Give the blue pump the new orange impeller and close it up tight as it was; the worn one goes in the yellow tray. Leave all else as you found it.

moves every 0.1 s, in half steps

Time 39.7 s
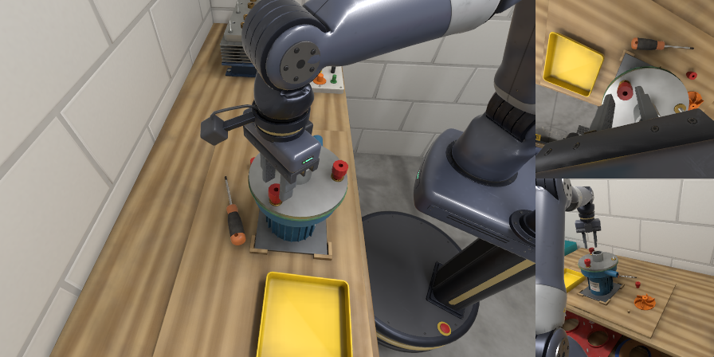C552 R503594313500600500442500581035e581521344

R500540503500500500464
R501524502
hold
hold
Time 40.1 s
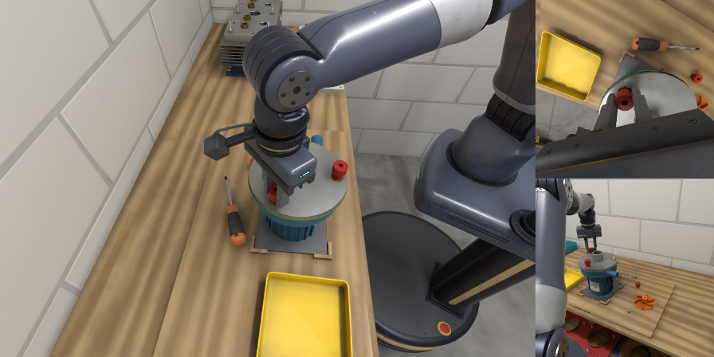C552 R503601314500600500442500581025e580521344

R501502502500492500500
R501502502500452500500
R501502502500406500500
R501502502500382500500
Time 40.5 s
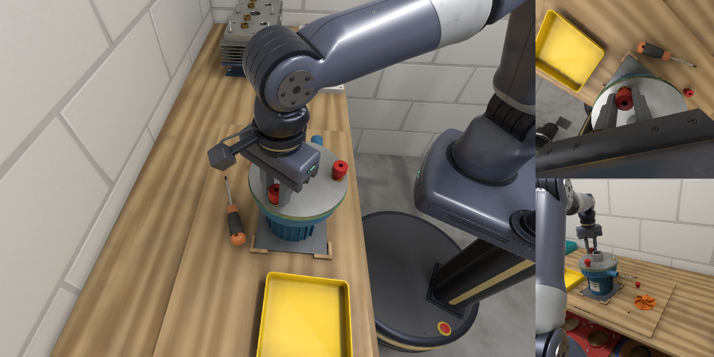C552 R503601314500600500418500557025e580522344

R501502502500378500500
R501502502501380502500
R501502502501378502500
R501502502501378502500
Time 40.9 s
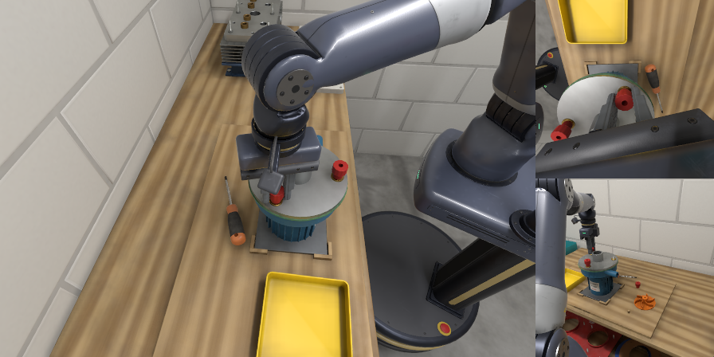C552 R503601314500600500402500483025e580522344

R501502502501378502500
R501502502501380502500
R503502500501378502500
R503502500501378502500
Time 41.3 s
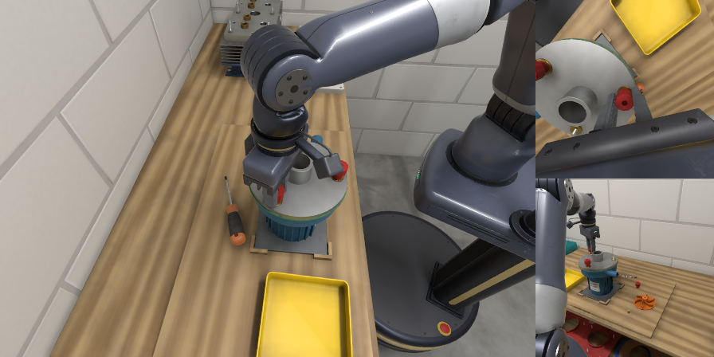C552 R503600314501600500452500412025e580522344

R501502502501380502500
R501502502501378502500
R501500502501380502500
R501500502501380502500
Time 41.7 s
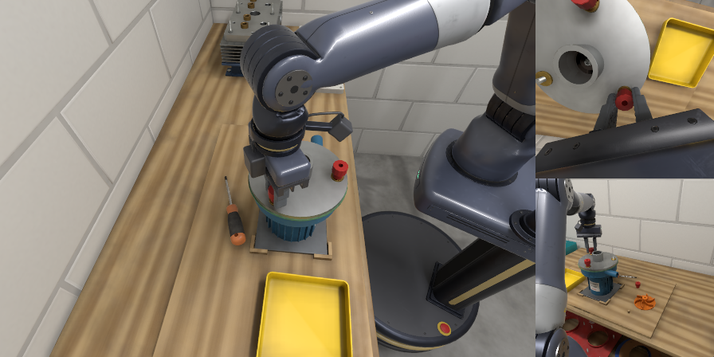C552 R503600313501600500549500413025e580522344

R501500502501380502500
R501500502501380502500
R501500502501380502500
R501500502500376503500
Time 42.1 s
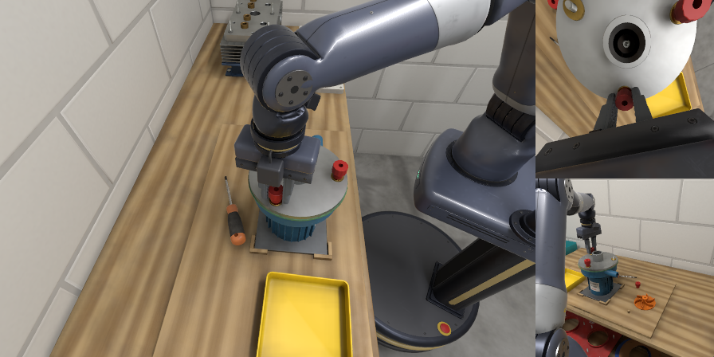C552 R503600313501600500598499483025e580522344

R501500502500380503500
R501500502501378502500
R501500502501378502500
R501500502501380502500
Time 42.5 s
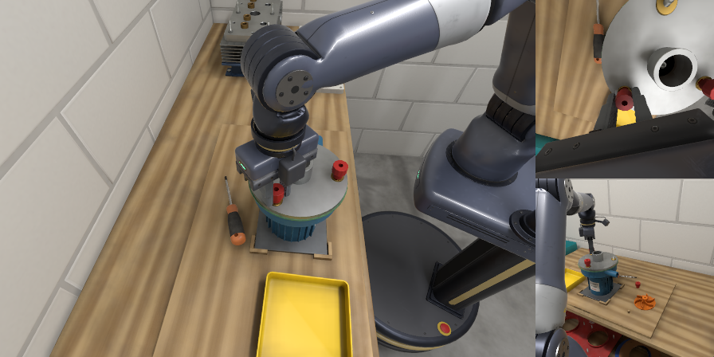C552 R503600313501600500576499565025e580522344

R501500502500378503500
R501500502498380501500
R501500502500388500500
R501500502498430501500
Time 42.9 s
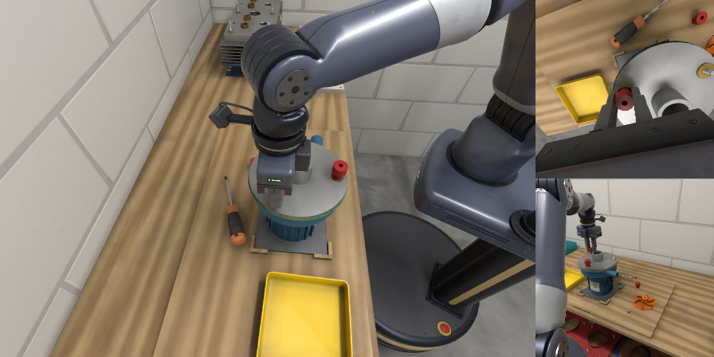C552 R503600313501600500509500600025e580522344

R501502502498472501500
hold
R501502502498498501500
hold
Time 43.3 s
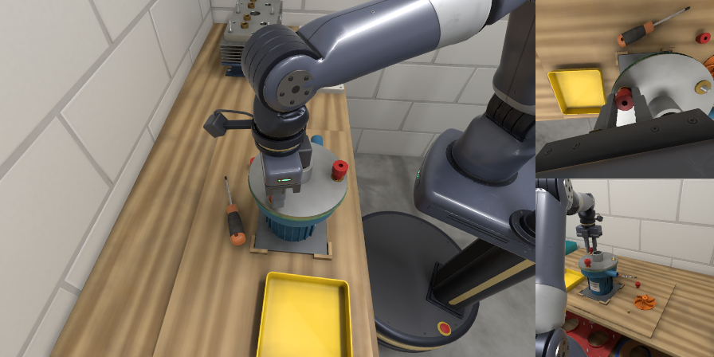C552 R503600314501600500487500599025e580522344

hold
R501498502500500500500
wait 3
R501500502498550501510
R501500502498600501500
R501500502500618500500
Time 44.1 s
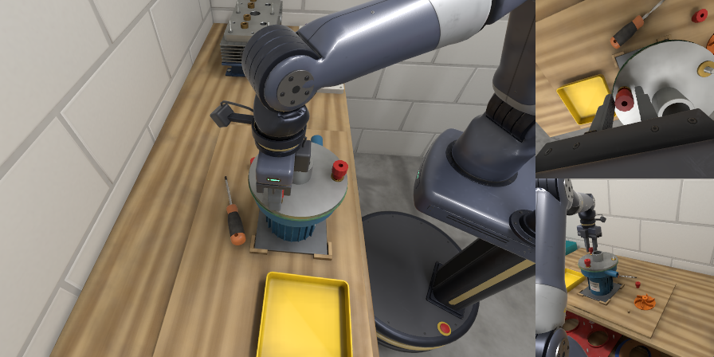C552 R503601314500600500522500597035e580522344

R503498500500620500500
R503498500500620500500
R501498502500620500500
R501500502500620500500
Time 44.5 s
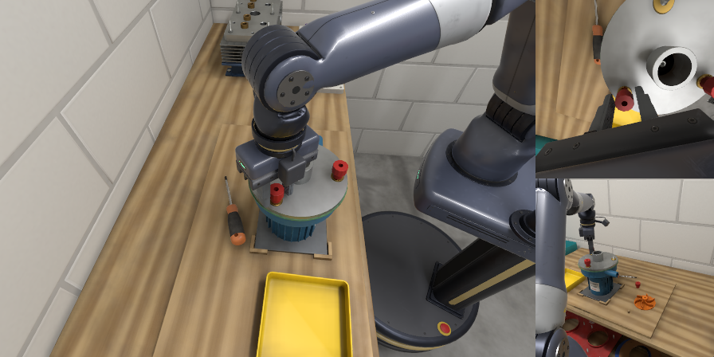C552 R503600314500600500584500554035e580522344

R501500502498622501500
R503498500498618501500
R503498500500622500500
R503498500500620500500
